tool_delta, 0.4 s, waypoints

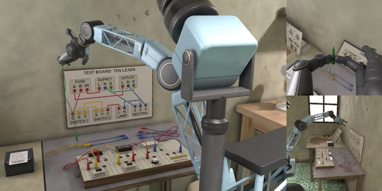R -383 222 1411, -59 58 55, 61 -13 78, 4, tips 0 -16 158, 30 94 177, 0 11 161, -30 94 177. Camera 1519, 0 27 96, 100 0 0

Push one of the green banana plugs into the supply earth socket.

R544507468498511500496t500506497i500500500m500491495r500501499
